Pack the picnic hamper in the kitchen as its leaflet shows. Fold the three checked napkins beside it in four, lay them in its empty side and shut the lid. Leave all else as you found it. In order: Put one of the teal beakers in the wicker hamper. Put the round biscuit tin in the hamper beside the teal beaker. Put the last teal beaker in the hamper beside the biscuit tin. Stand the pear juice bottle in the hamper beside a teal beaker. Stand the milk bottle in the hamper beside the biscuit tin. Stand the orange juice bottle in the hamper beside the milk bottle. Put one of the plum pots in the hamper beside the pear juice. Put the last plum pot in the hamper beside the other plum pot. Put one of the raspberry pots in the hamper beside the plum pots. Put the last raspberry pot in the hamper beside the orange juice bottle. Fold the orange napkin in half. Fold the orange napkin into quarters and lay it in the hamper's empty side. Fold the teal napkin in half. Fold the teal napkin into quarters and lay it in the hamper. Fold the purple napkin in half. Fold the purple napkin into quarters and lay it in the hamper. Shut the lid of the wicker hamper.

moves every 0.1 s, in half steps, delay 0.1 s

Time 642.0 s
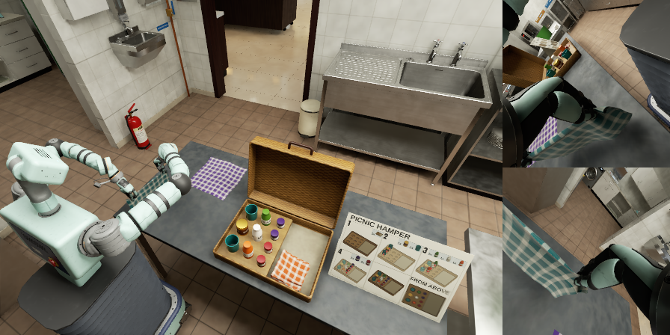C545 R370752502500600500416500554000t514531606i518541605m506539606e422697426 L345752455500600500409500541000t512468605i518460605m502462605e257699494

R535494480 L534496478500500500500
R534494481 L532496480
R535496480 L532496480
R535496480 L532496480
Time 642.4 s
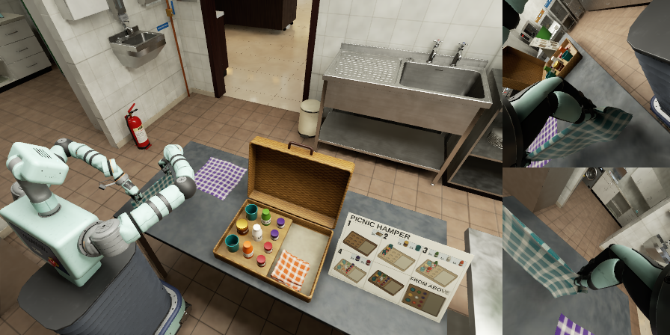C545 R378751499500600500416500555000t514531606i518541605m506539606e427697422 L352751452499600500409500541000t512468605i518460605m502462605e267700495

R534496481 L534496478
R534496481 L534494478
R534496481 L532496480
R534496481e515496483 L532498480
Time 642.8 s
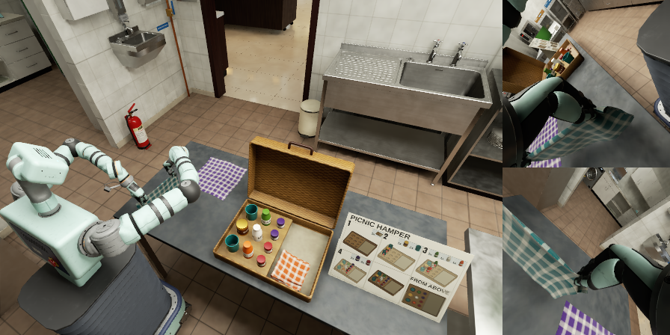C545 R385751495499600500416500555000t514531606i518541605m506539606e432697417 L360751448499600500409500541000t512468605i518460605m502462605e276700495

R532500483 L531500478
R529504482 L528502481
R519508488500500497500 L517508486
R506514495 L505514493500500497500
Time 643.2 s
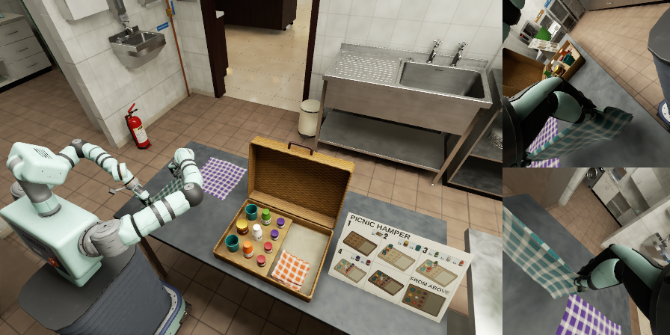C545 R392751491499600500416500554000t514531606i518541605m506539606e436697412 L367751444499600500409499541000t512468605i518460605m502462605e285701493

R490516503498500497500 L488516501
R477516510 L476516509499500496500
R473518514499500496500 L470518511
R471518512499500496500 L469518512498498497500
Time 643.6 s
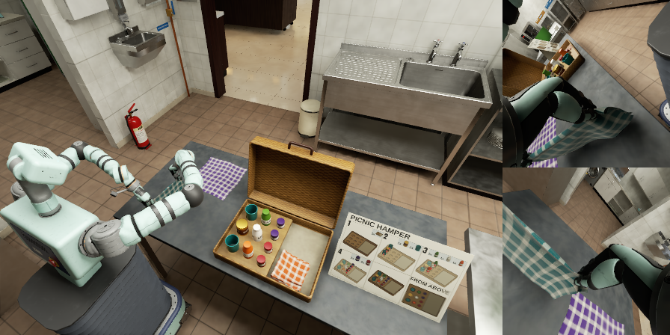C545 R392754491501600499416501555000t514531606i518541605m506539606e434698414 L366754444501600500409501541000t512468605i518460605m502462605e282705494

R471518512498500497500 L470520511498500497500
R471520512498500497500 L472522509499500496500
R473520511499500496500 L472522509498500494500
R473522511498500494500 L472522509496500495500
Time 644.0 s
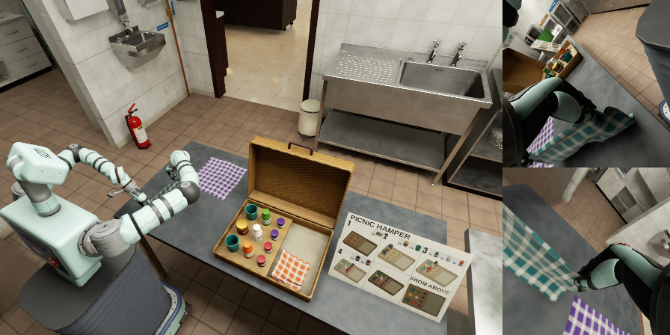C545 R385760495504600497416505554000t514531606i518541605m506539606e430700419 L360760448504600498409504540000t512468605i518460605m502462605e273709494

R473522511498500494500 L472524509498500497500
R476522511499500496500 L473524511499500496500
R476522511499500496500 L475524510498500494500
R475522510496500495500 L473524508
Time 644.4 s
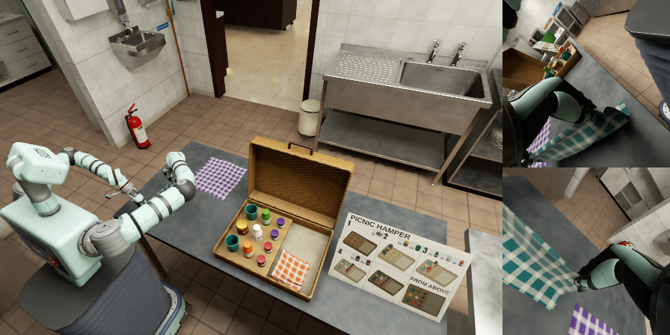C545 R379766498508600495416509554000t514531606i518541605m506539606e424703424 L354765451508600497409509541000t512468605i518460605m502462605e264713493

R475522510e467508526 L472524509498500497500
R476522511499500496500e467508523 L475524510498500494500
R476522511499500496500 L475526510
R475522510499500496500 L473526508498498497500
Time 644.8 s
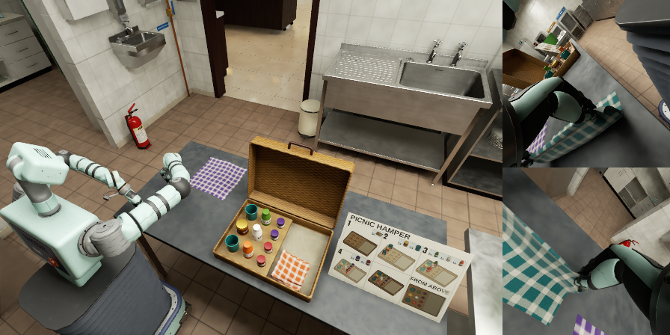C545 R375771500510599493417512554000t514531606i518541605m506539606e418705429 L349770453511599495409512541000t512468605i518460605m502462605e256717491

R476522509499500496500 L475524507498498497500
R477522510499500496500 L476524509499500496500
R477522510499500496500 L475524510499500496500
R476522509499500496500 L476524509498500497500
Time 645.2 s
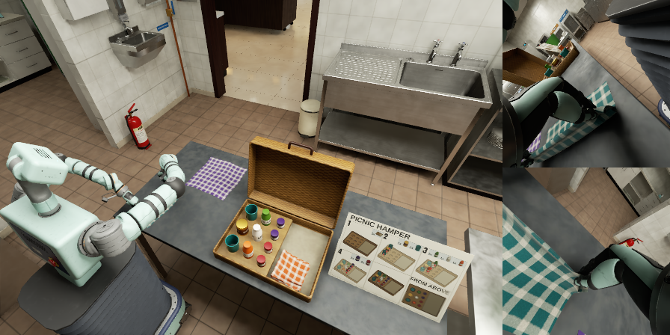C545 R369777503514599491417516554000t514531606i518541605m506539606e411708432 L343777456515599494410516540000t512468605i518460605m502462605e249719489

R481520508499500496500 L478522507498500497500
R485516507 L482518506
R488510504499500498500 L487512503
R493504501 L492506499499500498500
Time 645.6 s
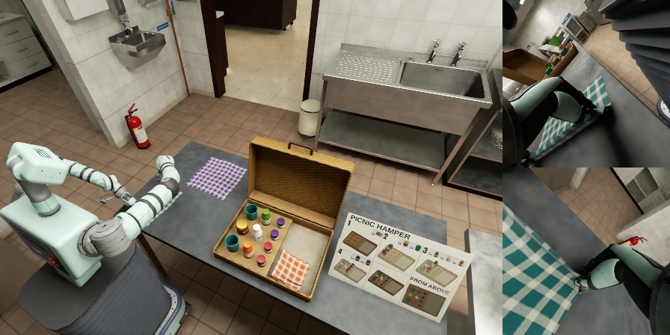C545 R364782506516598490418519553000t514531606i518541605m506539606e403712435 L338782459517598492410519540000t512468605i518460605m502462605e244719487

R496500498 L498504497
R500498497
hold
hold
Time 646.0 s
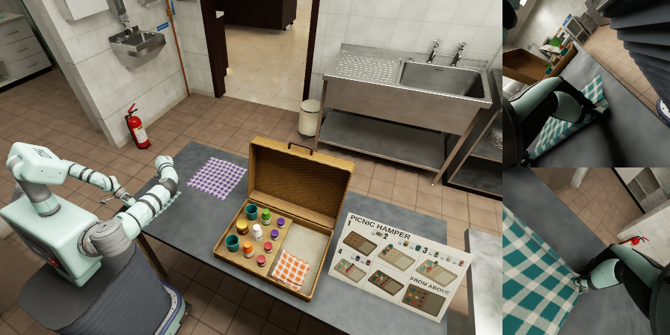C545 R363783506517598489418520553000t514531606i518541605m506539606e401713436 L337783459518598492410520540000t512468605i518460605m502462605e243719486

hold
Lt503477490i498514493m502506496
Rt500516493i499493496m498498497 Lt502485494i499506497m501500498
Rt499501498i500508501m497510500 Lt501500498i500493500m500489500
Rt498491499i500510500m498515500 Lt501510499i500485500m501484500
Rt498488499i500515500m499514500 Lt501512500i500485500
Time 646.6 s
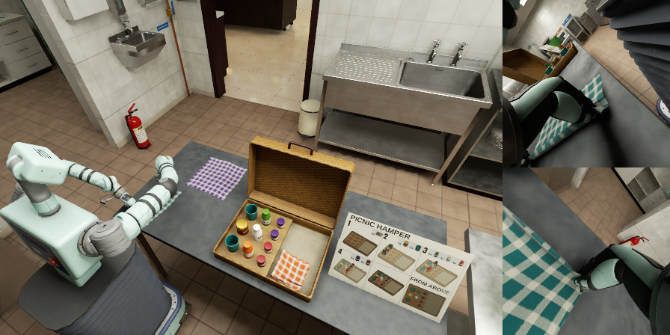C545 R363783506517598489418520553000t514532605i517543605m505541605e401713436 L337783459518598492410520540000t512467604i518458605m502458605e243719486

Rt499489500m499512500 L500496497t501511501i500487500m501489500
Rt500495500i500507500m499506500 Li500495500
Rm500503500 Lt500501500m500497500
hold
